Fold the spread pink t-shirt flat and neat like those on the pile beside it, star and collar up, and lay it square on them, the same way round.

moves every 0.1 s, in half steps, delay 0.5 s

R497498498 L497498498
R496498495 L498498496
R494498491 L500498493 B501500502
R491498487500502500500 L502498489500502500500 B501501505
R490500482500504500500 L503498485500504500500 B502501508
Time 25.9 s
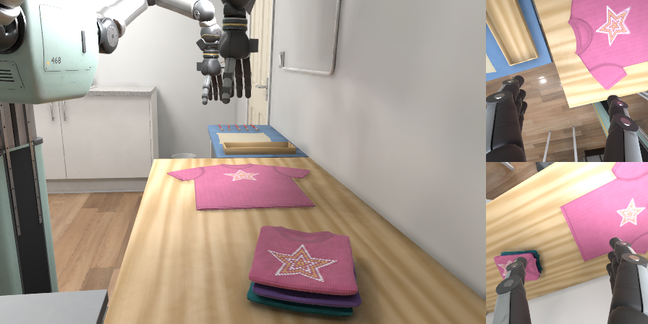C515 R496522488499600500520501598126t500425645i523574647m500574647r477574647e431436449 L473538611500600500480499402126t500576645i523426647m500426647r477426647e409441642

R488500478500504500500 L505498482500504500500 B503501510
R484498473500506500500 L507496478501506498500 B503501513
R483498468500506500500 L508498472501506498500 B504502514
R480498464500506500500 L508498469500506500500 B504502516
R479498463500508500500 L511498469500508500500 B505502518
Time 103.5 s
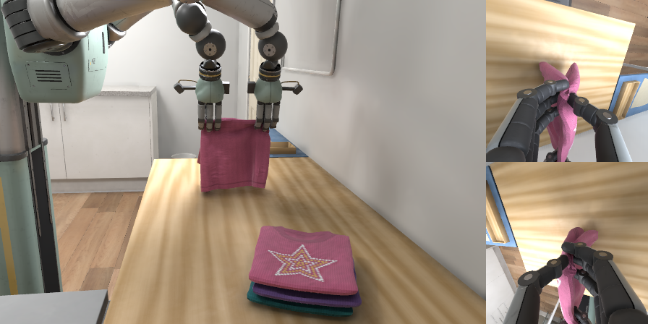C515 R518547528495594534512535407001t500495642i523501644m500514647r477506644e474462446 L478547523495594535488465593004t500508643i523494644m500486647r477492645e449443556

L496498502
hold
hold
hold
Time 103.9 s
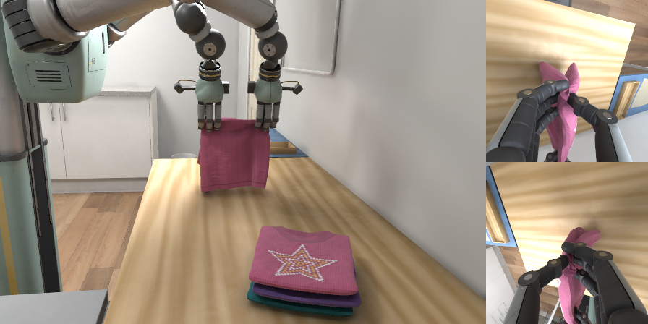C515 R518547528495594534512535407001t500495642i523501644m500514647r477506644e474462446 L478547523495594535489465593004t500508643i523494644m500486647r477492645e449443556

R496488502e502494504 L498488503e501494498
R496474502e502478504 L498474503e501478498
R497458501e502462504 L497458501e499464497
R497448501e500456504 L496448502e499456497
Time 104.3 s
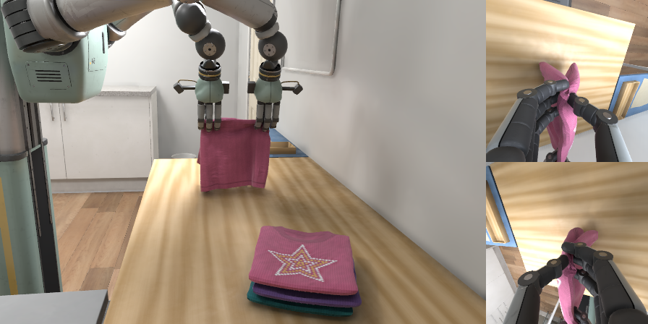C515 R518547528495594534512535407001t500495642i523501644m500514647r477506644e474462446 L478547523495594535489465593004t500508643i523494644m500486647r477492645e449443556

R496444502e500454504 L496444502e498454499
R496452502e501458506 L496454502e499460497
R498456503e501460506 L497458501e499462497
R499460502e501464506 L499460502e501464498
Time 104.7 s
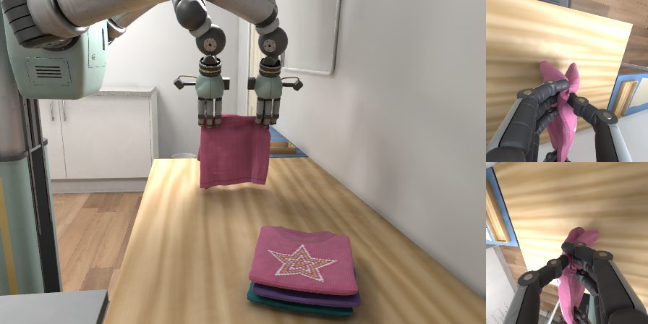C515 R518540528495594534512535407001t500495642i523501644m500514647r477506644e473457446 L478540523495594535489465593004t500508643i523494644m500486647r477492645e449438556

R497462501e502464504 L498462503e502466497
R497474501e504470505 L496474502e505472496
hold
hold
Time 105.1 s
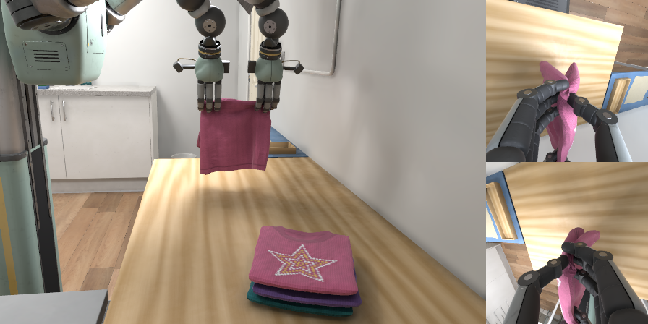C515 R518530528495594534512535407001t500495642i523501644m500514647r477506644e473447446 L478530523495594535489465593004t500508643i523494644m500486647r477492645e448428556

hold
hold
hold
L496496502
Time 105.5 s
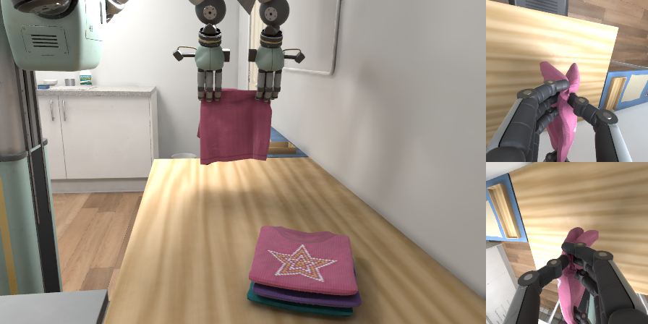C515 R518525528495594534512535407001t500495642i523501644m500514647r477506644e474441446 L478526523495594535488465593004t500508643i523494644m500486647r477492645e449422556

R496496502
hold
B501498499
B501497499
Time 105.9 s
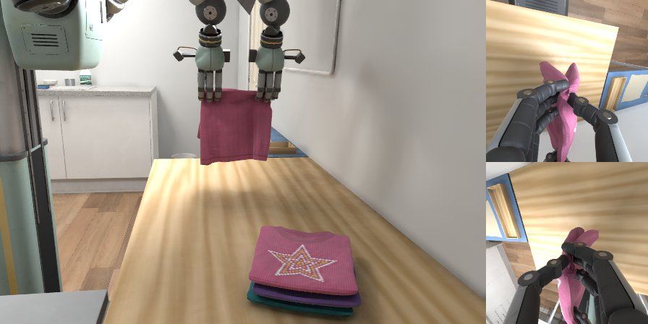C515 R518526528495594534512535407001t500495642i523501644m500514647r477506644e474441446 L478526523495594535489465593004t500508643i523494644m500486647r477492645e449422556

B501496499
B502496498
B502495498
B502494497
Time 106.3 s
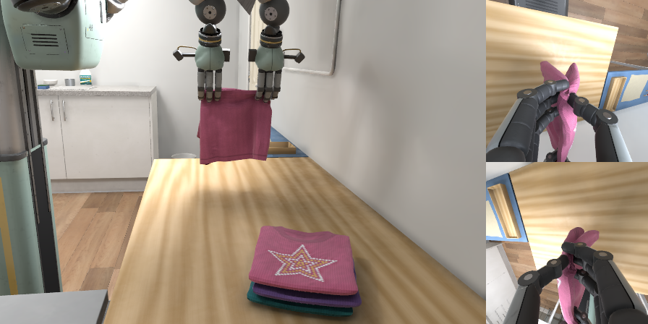C515 R518525528495594534512534407001t500495642i523501644m500514647r477506644e474441446 L478526523495594535489465593004t500508643i523494644m500486647r477492645e449422556

B503493497
B503493497
B503492497
B503492496
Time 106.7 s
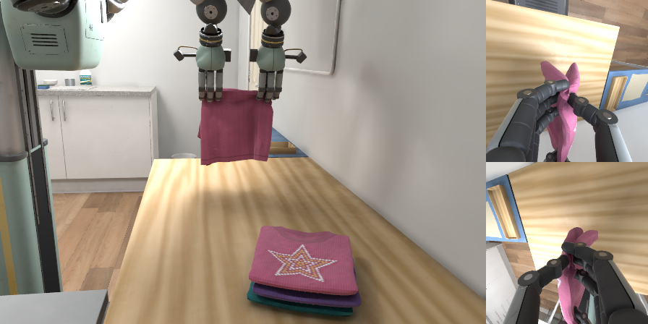C515 R519525525496594534511535407001t500495642i523501644m500514647r477506644e474441444 L479526520495594535489465593004t500508643i523494644m500486647r477492645e450422554

B504491496
B504491496
B504490496
B504490496
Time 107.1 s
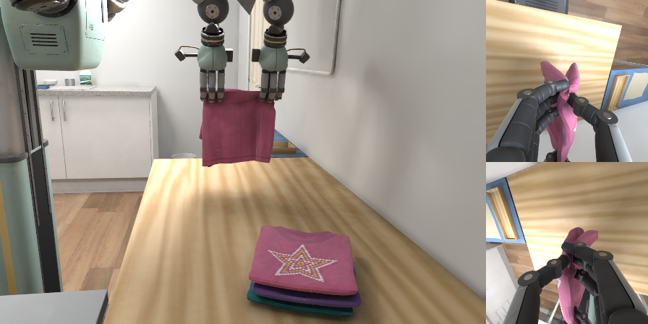C515 R521526520496594534510535407001t500495642i523501644m500514647r477506644e475441440 L481526515496594535490465593004t500508643i523494644m500486647r477492645e452422550

B504490496
B504490496
B504490496
B503490496
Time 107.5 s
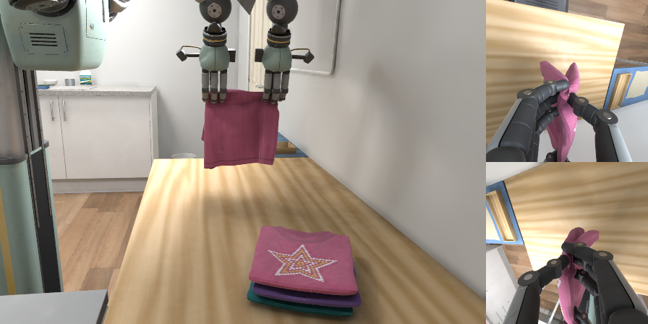C515 R524526514496594534509535407001t500495642i523501644m500514647r477506644e476441435 L483526510496594535491465593004t500508643i523494644m500486647r477492645e454422545

B503491496
B504491496
B504491496
B503492496
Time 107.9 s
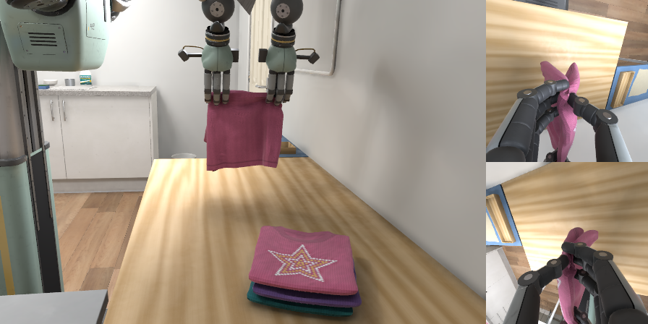C515 R525525509497594534508535407001t500495642i523501644m500514647r477506644e477441429 L485526505497594535492465593004t500508643i523494644m500486647r477492645e457422540

B503493497
B503493497
B503493497
B502494498
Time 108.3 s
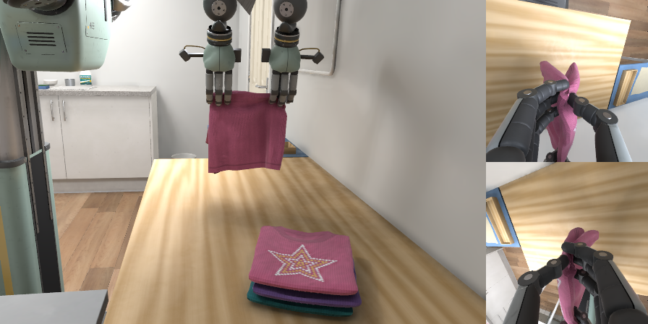C515 R527525502497594534507535406001t500495642i523501644m500514647r477506644e478441424 L487526499497594535493465593004t500508643i523494644m500486647r477492645e459422535

B502495498
B501496498
B501497499
B501498499
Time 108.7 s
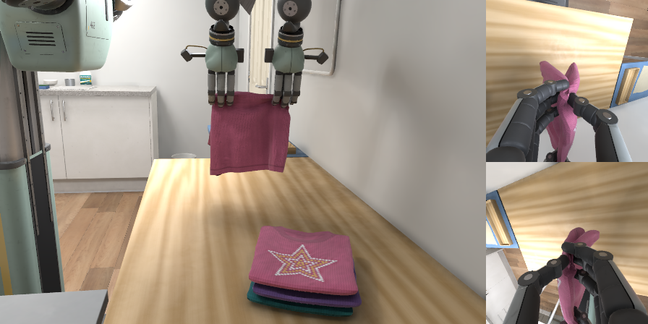C515 R529525499497594534506535406001t500495642i523501644m500514647r477506644e479441420 L488526496497594535494465593004t500508643i523494644m500486647r477492645e461422531

hold
hold
hold
hold
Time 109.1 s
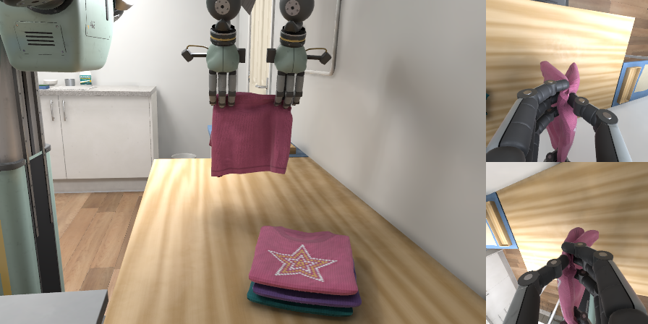C515 R529526496498594535506535406001t500495642i523501644m500514647r477506644e479441418 L489526493497594535495465593004t500508643i523494644m500486647r477492645e462422529

hold
hold
hold
hold
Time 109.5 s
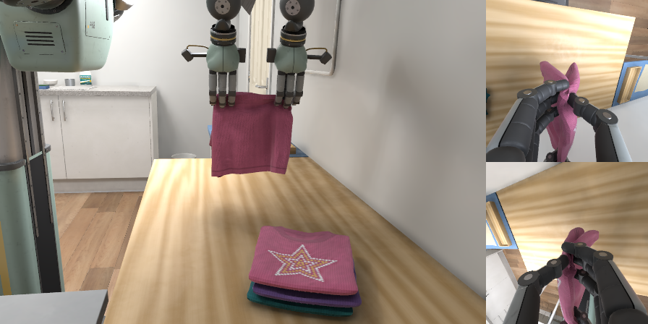C515 R530525496498594534506535406001t500495642i523501644m500514647r477506644e479441417 L489526493498594535495465594004t500508643i523494644m500486647r477492645e462422528

hold
hold
hold
hold
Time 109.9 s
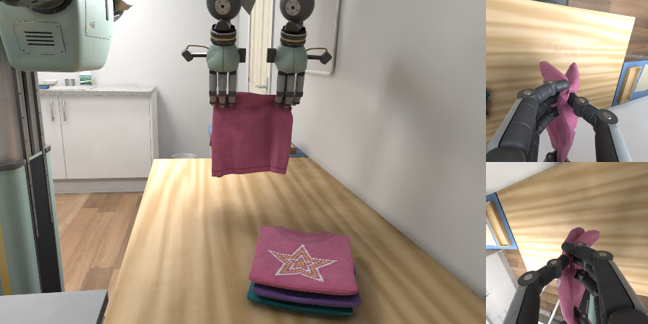C515 R530525496498594534505535406001t500495642i523501644m500514647r477506644e479441417 L489526493498594535495465594004t500508643i523494644m500486647r477492645e462422528

hold
hold
hold
hold
hold
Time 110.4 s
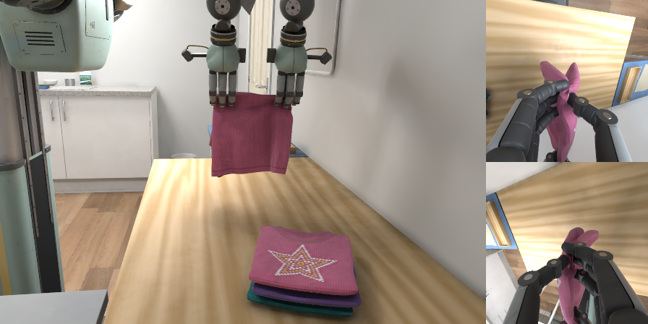C515 R530525496498594534505535406001t500495642i523501644m500514647r477506644e479441417 L489526493498594535495465594004t500508643i523494644m500486647r477492645e462422528

hold
B499498500
B496489500
B490475500
B485462500
B483456500
B485459499
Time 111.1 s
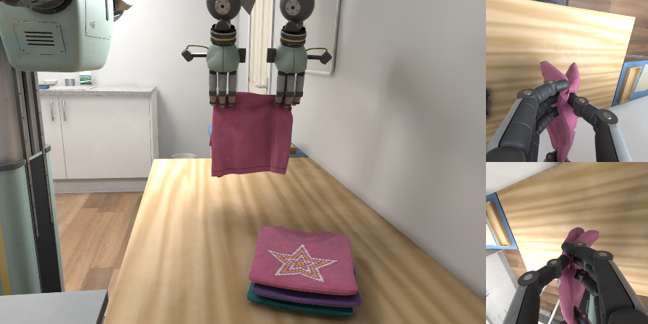C515 R529526495498594534505534406001t500495642i523501644m500514647r477506644e479441417 L489526493497594535495465594004t500508643i523494644m500486647r477492645e462422528

B488468499
B494484500
B503494498
B515492491
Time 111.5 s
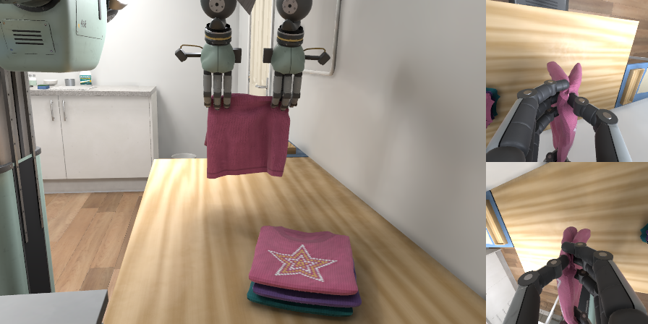C515 R525525481498594534505534406001t500495642i523501644m500514647r477506644e474441402 L484526479498594535495465594004t500508643i523494644m500485647r477492645e457422514

B527482483
B536473477
B539468473
B539466472
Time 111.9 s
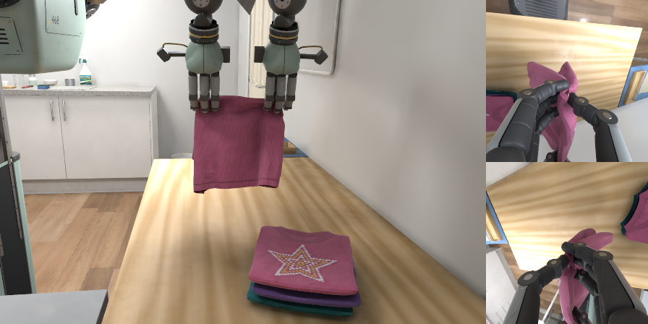C515 R522525470498594535505535406001t500495642i523501644m500514647r477506644e472441394 L482526468498594535495465593004t500508643i523494644m500485647r477492645e456422505

B535471476
B527479482
B515489490
hold
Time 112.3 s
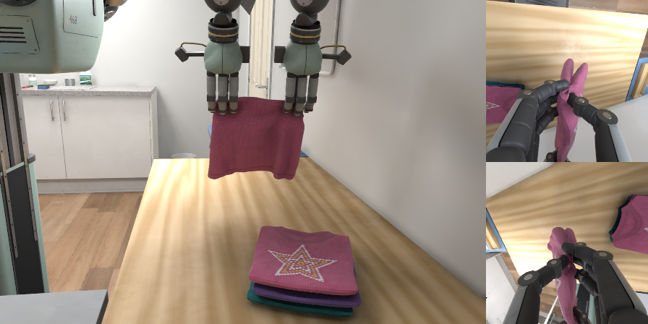C515 R537526452500594534499534406001t500495642i523501644m500514647r477506644e481441377 L497526452500594535501465594004t500508643i523494644m500485647r477492645e471422488

Rt500510495
hold
hold
hold
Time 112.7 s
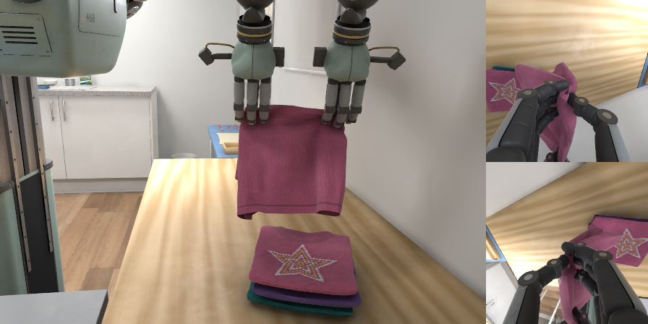C515 R548526432502594535493535407001t500495642i523501644m500514647r477506644e488440361 L508526434502594535507465593004t500508643i523494644m500485647r477492645e485421474

hold
Rm500487496
hold
hold
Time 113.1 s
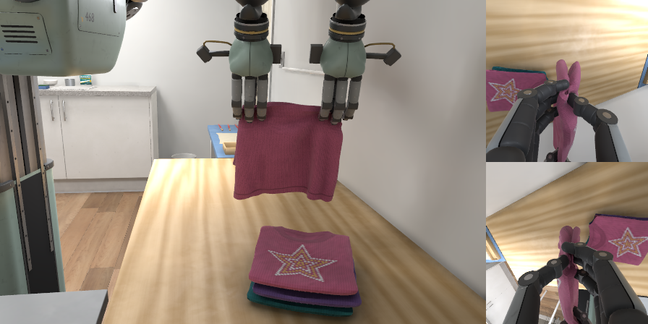C515 R546525433502594534494534406001t500495643i523501644m500514647r477506644e487441362 L506525436502594535507465593004t500507643i523494644m500485647r477492645e484422474

hold
hold
hold
hold
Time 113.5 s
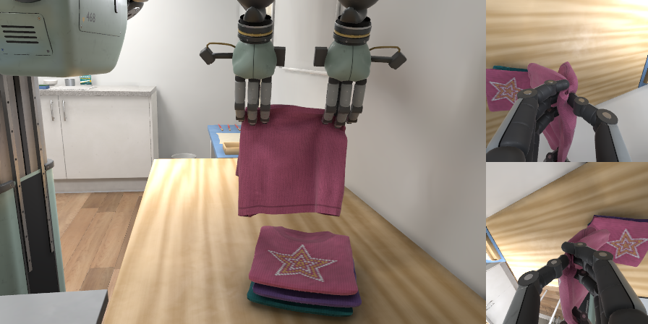C515 R548526433502594535494535406001t500495643i523501644m500514647r477506644e488441361 L507526435502594535507465593004t500507643i523494644m500485647r477492645e485422474

hold
hold
hold
hold
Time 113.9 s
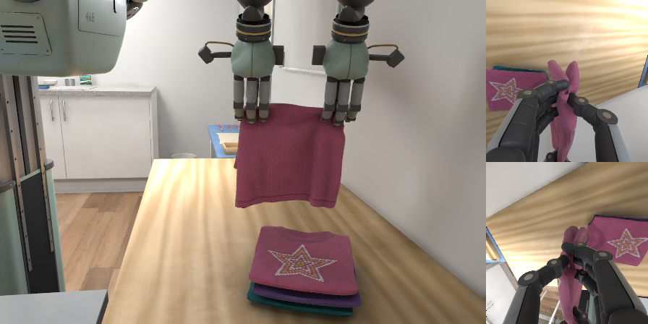C515 R547525433502594535494535406001t500495643i523501644m500514647r477506644e488441361 L507526435502594535507465593004t500507643i523494644m500485647r477492645e484422474

hold
hold
hold
hold
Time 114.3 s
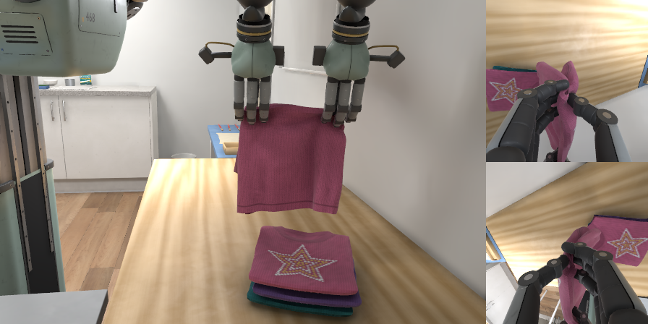C515 R547525433502594534494535406001t500495643i523501644m500514647r477506644e488441361 L507526436502594535507465593004t500507643i523494644m500485647r477492645e484422474

hold
hold
hold
hold
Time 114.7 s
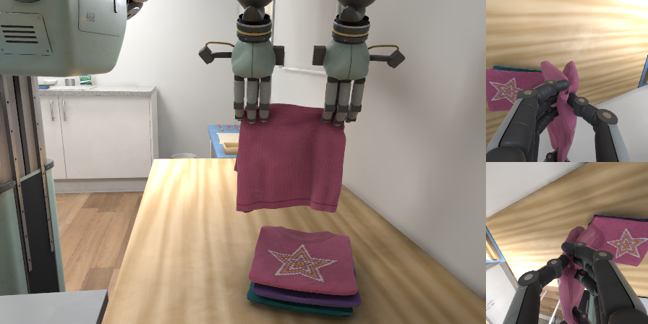C515 R547526433502594535494535406001t500495643i523501644m500514647r477506644e488441361 L507526435502594535507465593004t500507643i523494644m500485647r477492645e484422474

hold
hold
hold
hold
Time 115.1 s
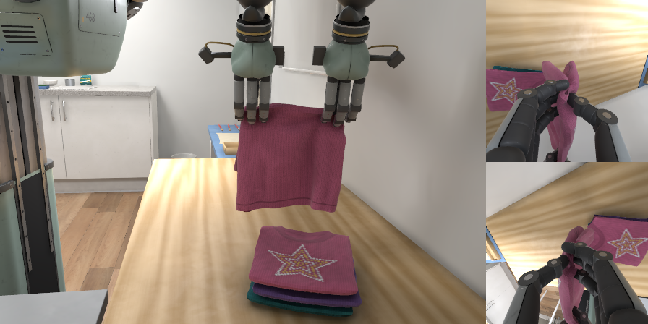C515 R547525433502594534494535406001t500495643i523501644m500514647r477506644e488441361 L507526435502594535507465593004t500507643i523494644m500485647r477492645e484422474

hold
hold
hold
hold
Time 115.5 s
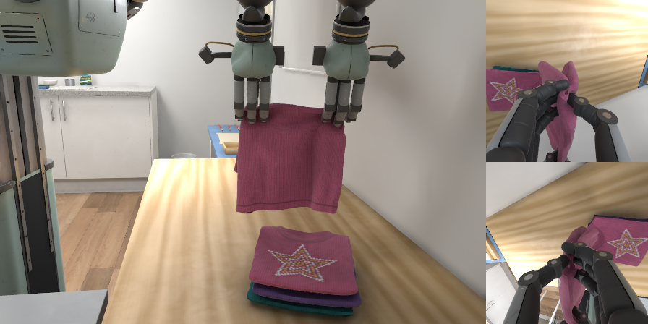C515 R547525433502594534494535406001t500495643i523501644m500514647r477506644e488441361 L507526435502594535507465593004t500507643i523494644m500485647r477492645e484422474

hold
hold
hold
hold
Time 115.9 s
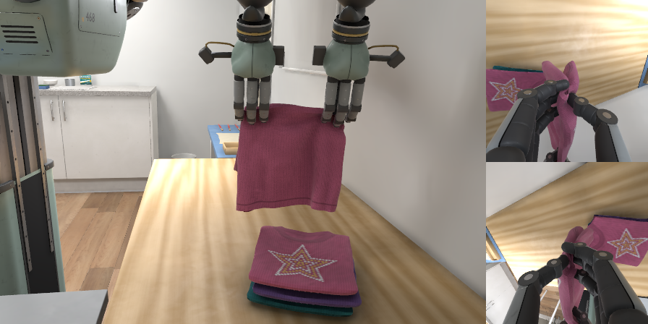C515 R547525433502594534494535406001t500495643i523501644m500514647r477506644e488441361 L507526435502594535507465593004t500507643i523494644m500485647r477492645e484422474

hold
hold
hold
hold
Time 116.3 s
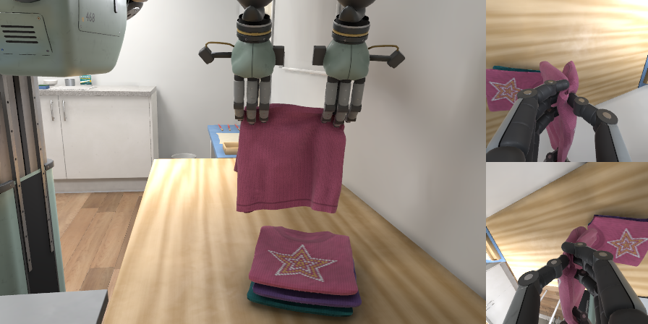C515 R547525433502594534494535406001t500495643i523501644m500514647r477506644e488441361 L507526435502594535507465593004t500507643i523494644m500485647r477492645e484422474

hold
hold
hold
hold
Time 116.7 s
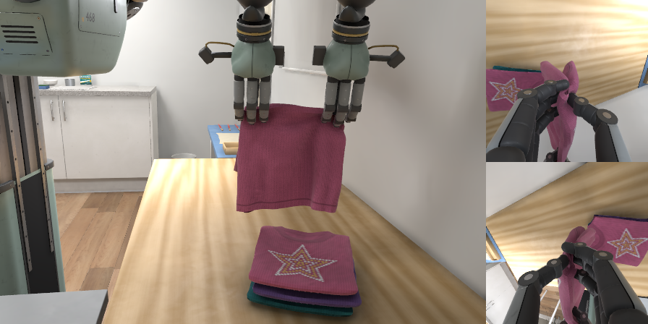C515 R547525433502594534494535406001t500495643i523501644m500514647r477506644e488441361 L507526435502594535507465593004t500507643i523494644m500485647r477492645e484422474

hold
R506502506498504499500 L507502512498504496500
R514504511498506499500 L514504519497508493500
R518506516498506496500 L517504525497510491500
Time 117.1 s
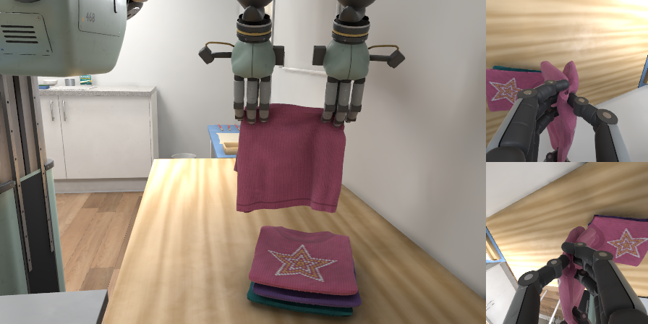C515 R547525433502594535494535406001t500495643i523501644m500514647r477506644e488441361 L507526435502594535507465593004t500507643i523494644m500485647r477492645e484422474

R518504516498508496500 L517504525497510491500
R517504514498508496500 L518504524497510491500
R516504512498508496500 L518504521497510491500
R516506512497508498500 L516504522497508491500
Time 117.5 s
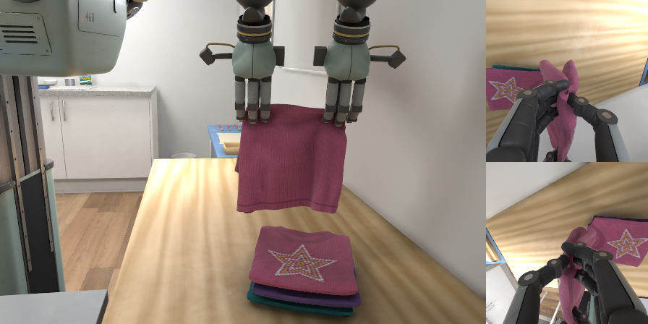C515 R549526433503594534492534406001t500495643i523501644m500514647r477506644e488441363 L509526437505594534508466594004t500507643i523494644m500485647r477492645e485421476

R516504512497508498500 L516506522497508491500
R516504515498508496500 L518506524497510491500m500511496
R516506512498506496500 L516506522498510492500i500502499
R507510507498504496500 L509510513498506492500
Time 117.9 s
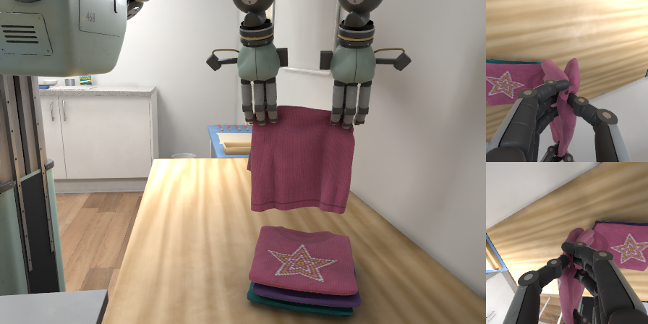C515 R553528436507594532487533406001t500495643i523501644m500514647r477506644e490442367 L514528442514594531513468594004t500507643i523494644m500485647r477492645e487420481

R500514500 L501516503497504493500
R497518498499502497500 L497518498497502493500
R498518496500502496500 L497518498500502493500
R497518498500502496500 L496518500500502493500
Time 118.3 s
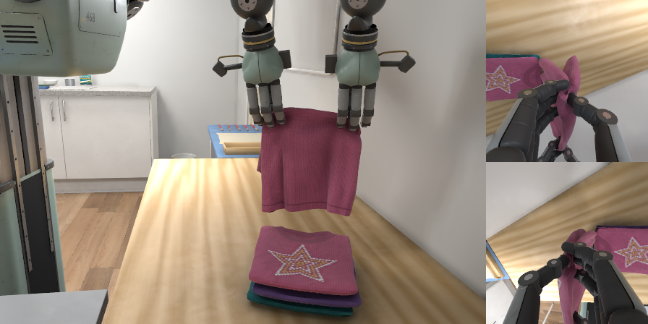C515 R558530439511595529483531406001t500495643i523501644m500514648r477506644e492443371 L518530446523593527518469593004t500507643i523494644m500485647r477492645e488419486

R497518498 L496518500499502494500
R497518501499500497500 L496518500497502493500e500508488
R498518499498500496500 L497518498498502492500e500510486
R495514490 L495514490499502494500e504518486
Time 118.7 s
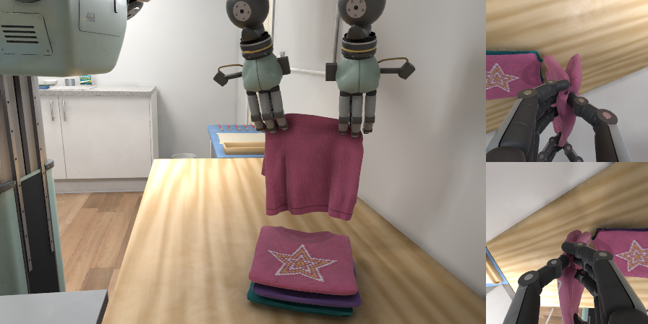C515 R558533438513595529482531407001t500495643i523501644m500514648r477506644e492445370 L519533446528593525518469593004t500507643i523495644m500485647r477492645e489420486

R492510479499502497500 L493510481499502497500e507524485
R493510474 L495508475500502496500e506526483
R492510476 L493510474e505526482
R492508476 L492510476498500496500
